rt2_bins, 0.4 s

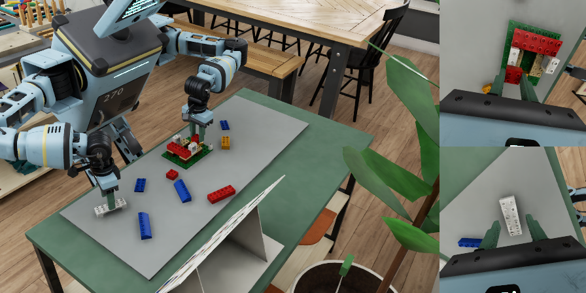R 401 -355 57, -1 -1 -100, -93 37 0, 55. L 437 52 92, 0 0 -100, -100 3 0, 30. Base. Camera 1175 -880 938, -45 66 -60, 81 59 4

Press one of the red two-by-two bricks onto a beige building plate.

0 128 128 128 128 128 128 128 127 127 112 128 128 128 254 128 128 128
